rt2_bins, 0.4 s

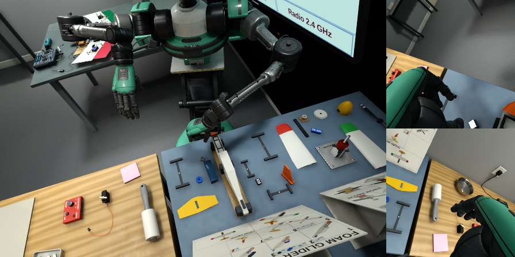R 471 -164 334, 0 0 -100, 100 0 0, 96, tips 15 -12 123, 21 106 124, 4 106 125, -13 107 122, -28 104 102. L 490 28 122, 11 0 -99, 27 96 3, 19, tips 15 -23 125, 15 -70 125, 6 -44 74, -10 -40 66, -21 -39 60. Base. Camera 984 132 861, -59 -14 -79, -5 99 -14

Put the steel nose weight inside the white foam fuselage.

0 128 128 128 128 128 128 0 128 128 128 128 128 128 128 128 128 128 128 128 128 128 128 145 129 98 113 92 130 205 128 128 128 128 128 128 128 128 128 128 128 128 128 128 128 128 128 128
